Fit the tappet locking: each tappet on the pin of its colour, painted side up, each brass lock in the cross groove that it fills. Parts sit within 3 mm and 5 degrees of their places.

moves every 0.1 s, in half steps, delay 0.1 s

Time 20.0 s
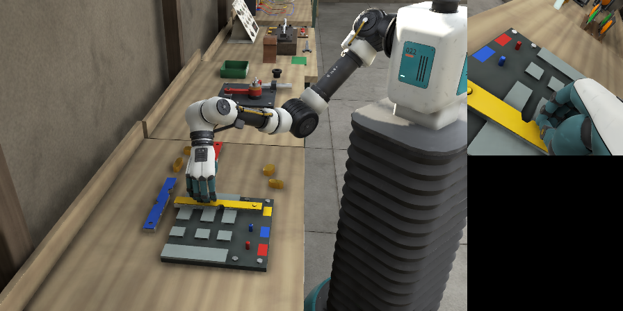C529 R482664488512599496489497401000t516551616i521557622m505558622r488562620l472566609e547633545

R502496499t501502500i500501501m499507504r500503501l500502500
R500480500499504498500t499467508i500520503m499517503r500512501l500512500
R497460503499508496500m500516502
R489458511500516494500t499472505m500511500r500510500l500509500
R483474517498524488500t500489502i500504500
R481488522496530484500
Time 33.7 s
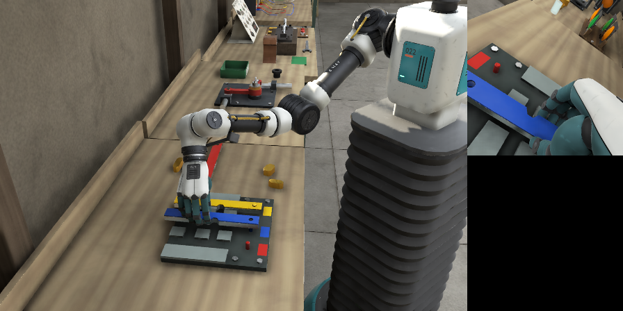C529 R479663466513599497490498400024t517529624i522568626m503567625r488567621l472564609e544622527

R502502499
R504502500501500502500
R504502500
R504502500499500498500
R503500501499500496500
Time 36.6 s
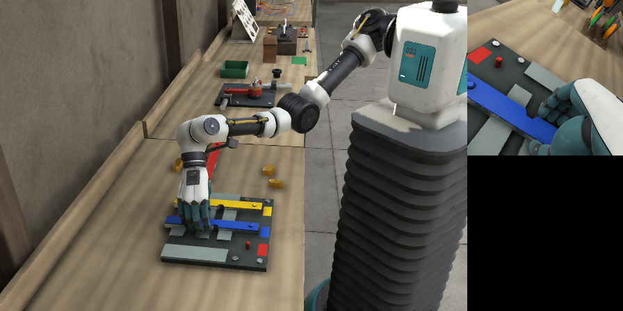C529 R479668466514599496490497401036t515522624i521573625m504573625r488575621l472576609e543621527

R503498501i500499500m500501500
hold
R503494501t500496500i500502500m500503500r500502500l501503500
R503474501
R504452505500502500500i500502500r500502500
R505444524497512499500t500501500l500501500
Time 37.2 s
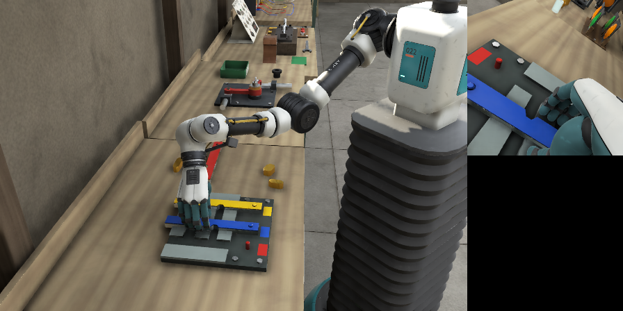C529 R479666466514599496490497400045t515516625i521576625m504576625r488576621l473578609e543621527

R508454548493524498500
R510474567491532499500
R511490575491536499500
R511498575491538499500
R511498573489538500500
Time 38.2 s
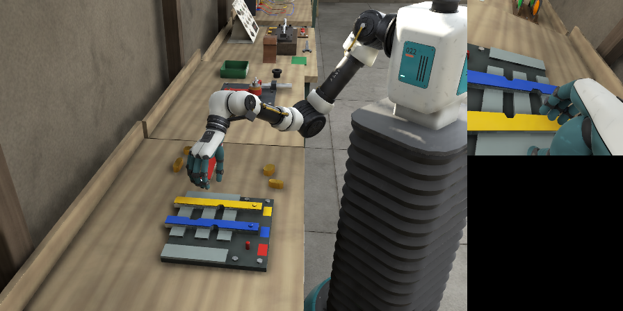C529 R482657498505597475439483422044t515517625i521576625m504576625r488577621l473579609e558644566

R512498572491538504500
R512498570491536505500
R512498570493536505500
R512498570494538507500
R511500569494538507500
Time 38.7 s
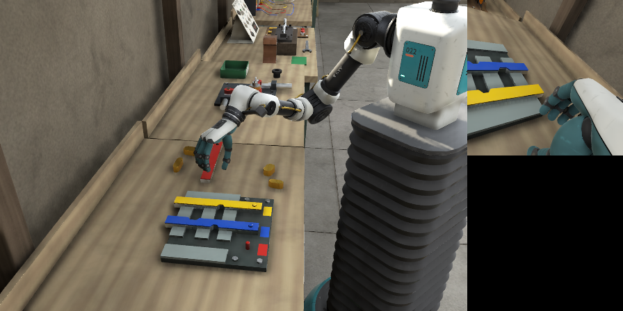C529 R484657517491594467418474449044t515517625i521576625m504576625r488577621l473579609e569643592

R512500566492536507500
R513498568495538508500
R513498568495538508500
R510500567495538508500
R510500567495538508500
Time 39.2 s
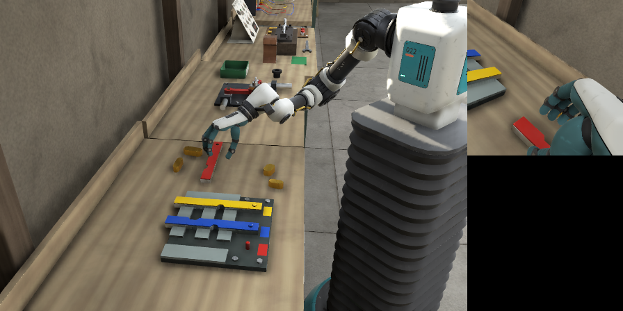C529 R486657536473591468408466481044t515517625i521576625m504576625r488577621l473579609e578635612

R510500567497538510500
R510498560499536509500
R507500553499532509500
R505502541498526507500
R504506528500518504500
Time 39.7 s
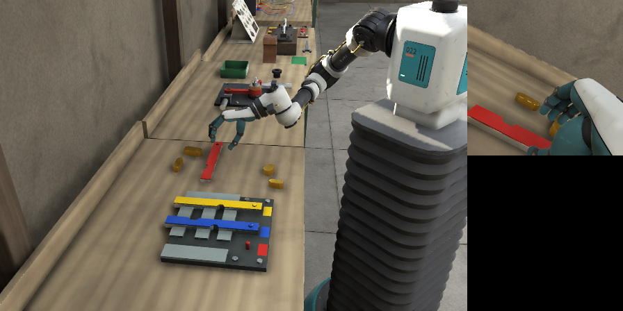C529 R488657555455587477410458514044t515517625i521576625m504576625r488577621l473579609e583625624

R503502514499510503500
hold
hold
hold
hold
hold
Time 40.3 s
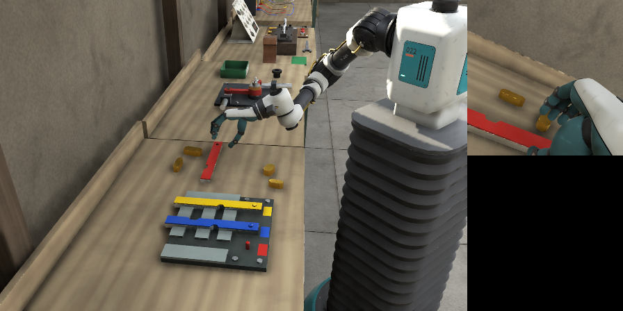C529 R488658558453586479412456520044t515517625i521576625m504576625r488577621l473579609e584624625

R498500494
R497500493
hold
hold
hold
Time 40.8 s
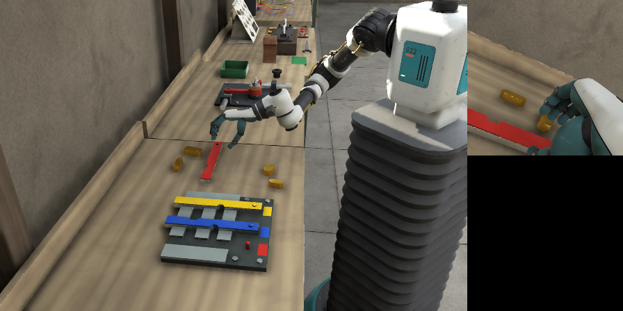C529 R488658557453586479412456520044t515517625i521576625m504576625r488577621l473579609e584626624

R493498494503500490500
R486498490506500483500
R480498486508500476500
R477502485510500469500
R475506484511498466500
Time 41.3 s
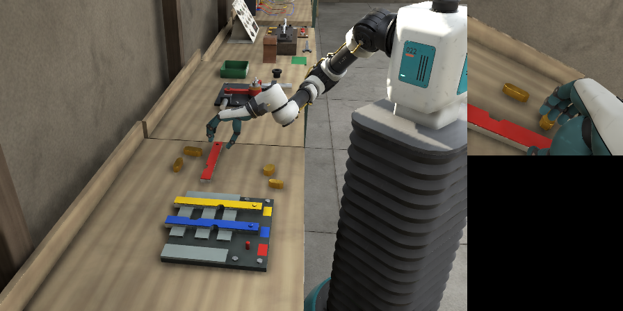C529 R485659556468593484406471518044t515517625i521576625m504576625r488577621l473579609e578630618

R474512482511498466500
R477522483511498466500
R479530484510498470500
R485536489507498478500
R490538491505500485500
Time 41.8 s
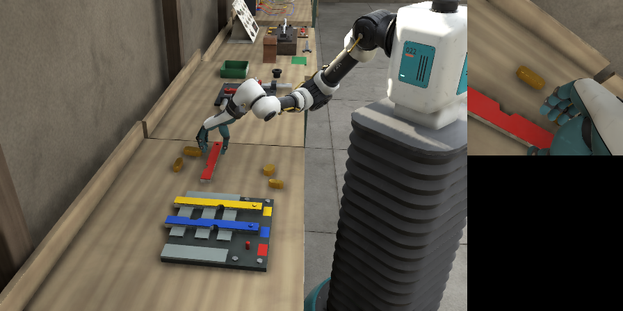C529 R480665553494599492401495515044t515517625i521576625m504576625r488577621l473579609e570638603

R496534495503500492500
R501526497501500497500
R502514499
hold
hold
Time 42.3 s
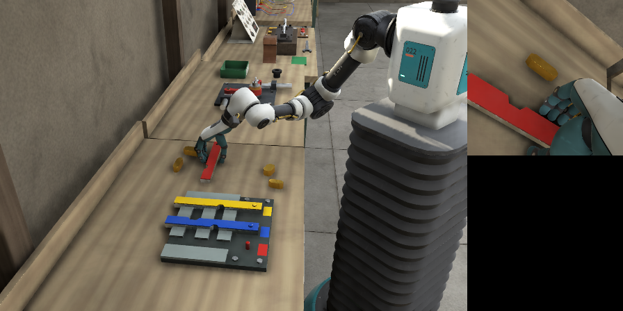C529 R479673552499600493401500515044t515517625i521576625m504576625r488577621l473579609e570642596

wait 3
R503496501
hold
R502496499
hold
hold
Rt500506499i500495500m500495500r500495500l500495500
hold
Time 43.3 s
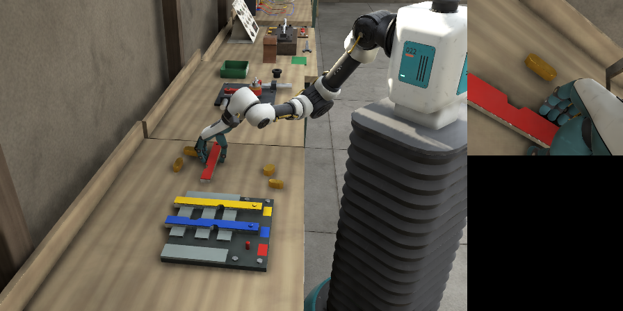C529 R479672552499600493401500515044t515517625i521576625m504576625r488577621l473579609e570642597

Rt500505500i500495500m500495500r500495500l500495500
Rt500503500i500495500m500496500r500495500l500495500
Rt500503500i500495500m500496500r500495500l500495500
Rt500504500i500495500m500496500r500495500l500495500
Ri501500500m499500500r500498500l500495500
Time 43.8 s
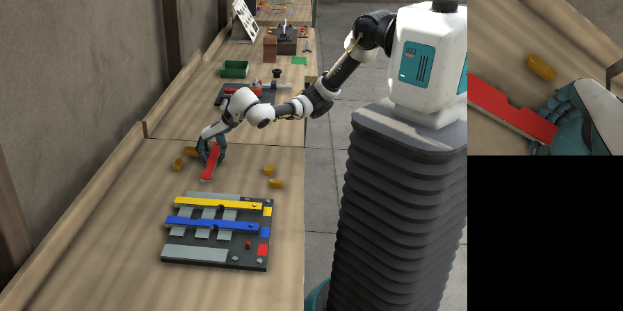C529 R479672552499600493401500515030t515524624i521569625m504569625r488569621l473570609e570642596

Rt500499500i500499500r500499500l500495500
Rt501512497i500492498m500496499r500498499
Rt503526492i499485496m501492498r500496499
Rt504534486i499480493m501490496r500495499
hold
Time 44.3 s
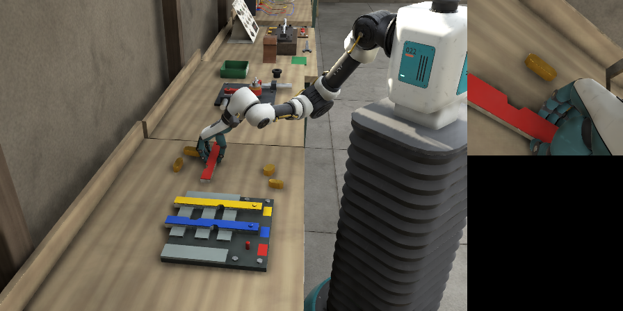C529 R479672552499600493401500515025t515527624i521567625m504567625r487567622l473564609e570642596

Rt504534486i499479493m500489496r501494498l500499500
hold
hold
hold
Rr500495499
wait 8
R501492497
R501484497500502500500
R500472494500504500500
R498458488501506502500
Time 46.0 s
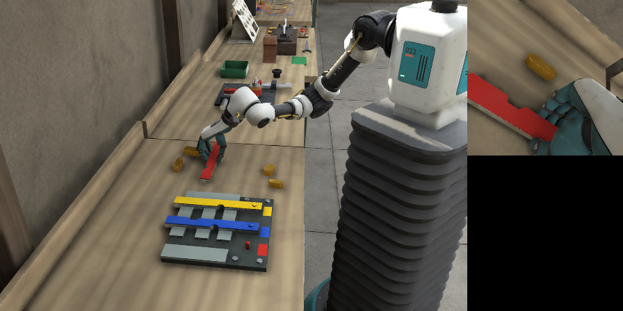C529 R479672552500600493401501515024t516528624i521567626m504567625r487567622l473563609e570642597

R499446479501508502500
R496434474501512502500
R494438468500516500500
R494452462500518500500
R493470453500522500500
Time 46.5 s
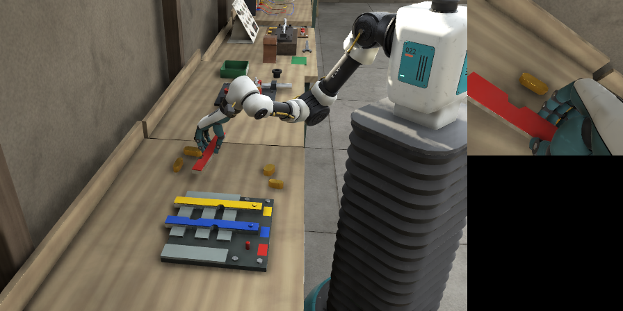C529 R478660546499600493403500526024t516528624i521567626m503567625r487566621l473563609e565644586

R491482448501528502500
R490488440501532502500
R490490433500534500500
R488492430500536500500
R488492428501536502500
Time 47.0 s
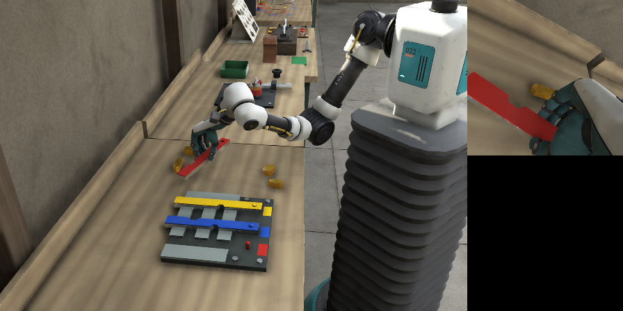C529 R475658531497600494414500551024t516528624i521567626m503567625r487566621l473563609e563646556

R490490429501536502500
R490490429501536502500
R489490431501536502500
R489490436501534502500
R491490443501530502500
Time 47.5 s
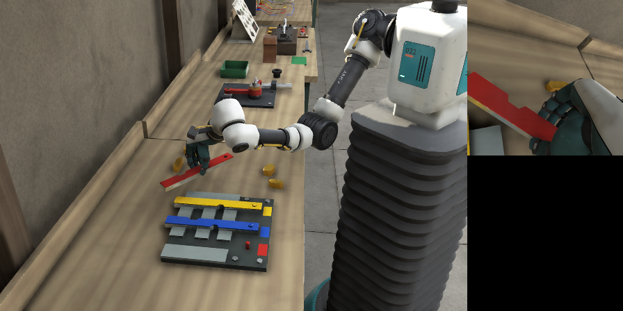C529 R471658512494600496435499576024t517528624i521567626m503566625r488566621l473563609e559637531

R494490449500526500500
R494490455498522501500
R495492463499520503500
R497494469500516500500
R500492477500512500500
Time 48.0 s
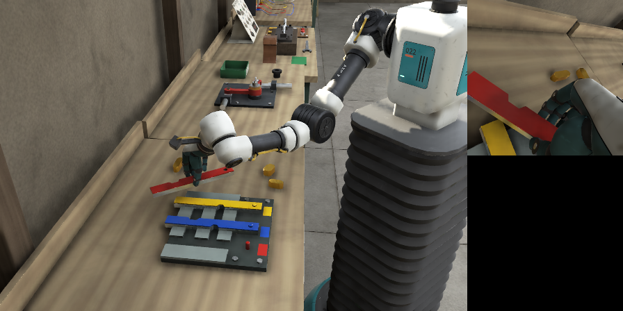C529 R468658500493600498454499589024t517528624i521567626m503566625r488566621l473563609e553625519

R500490483500508500500
R502492489500506500500
R502490493
hold
hold
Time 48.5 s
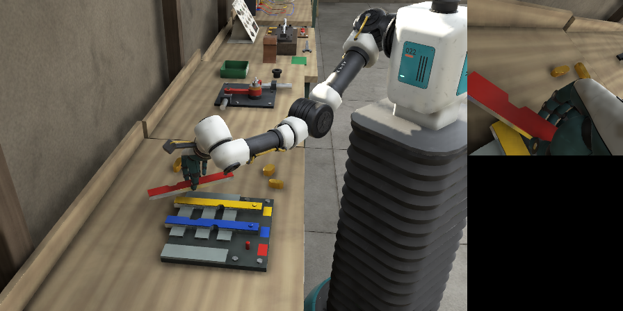C529 R467658497493600498459499591024t517528624i521567626m503566625r488566621l473563609e551619515

hold
hold
hold
R506490500
hold
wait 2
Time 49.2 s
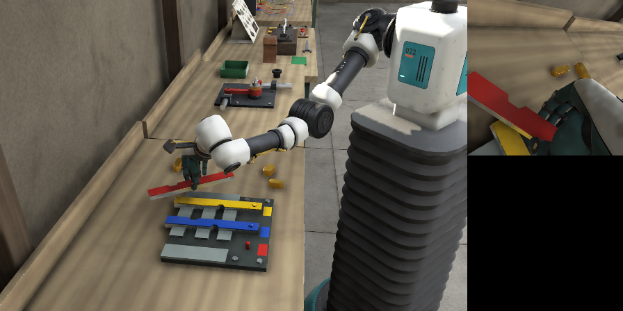C529 R468658497493600498459499591024t517528624i521567626m503566625r488566621l473563609e551619515

B501502499
B502507496
R504490499501502502500 B505514492
B508521488
B510529484
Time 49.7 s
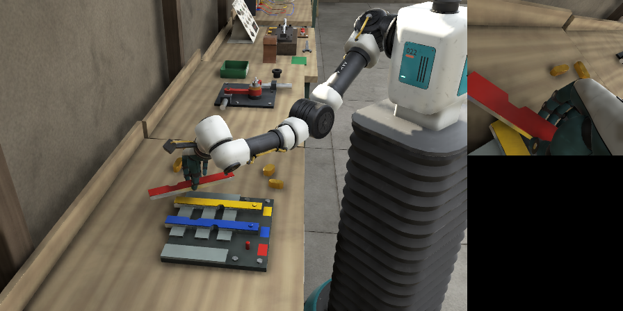C529 R468658496493600498461499592024t517528624i521567626m503566625r488566621l473563609e552619511

B513536480
B515542477
B518547474
B520552471
B521556468
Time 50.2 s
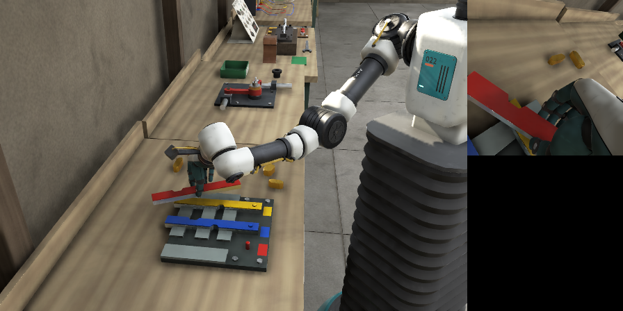C529 R472658488493600499468499595024t517528624i521567626m503566625r488566621l473563609e557619498

B522560466
B524563464
B525565463
B525566463
B525565463
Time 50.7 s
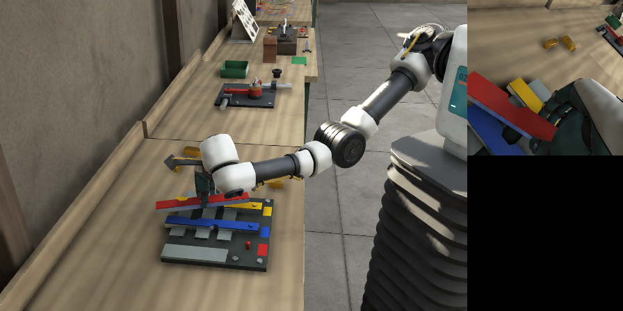C529 R477658475493600500481499598024t517528624i521567626m503566625r488566621l473563609e562619474

B525564463
B525564464
B523562465
B522559466
B520554469
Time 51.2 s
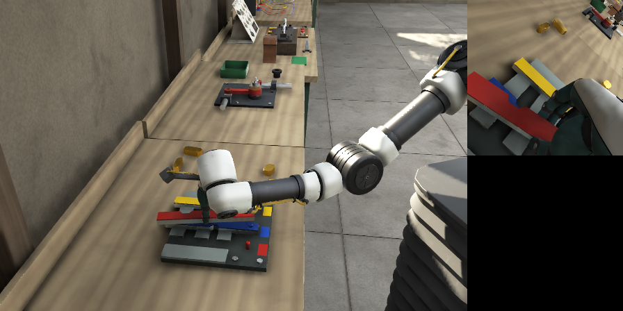C529 R480658460493600501495499600024t517528624i521567626m503566625r488566621l473563609e564619447

B519550472
B517544475
B514539478
B512533482
B509526486
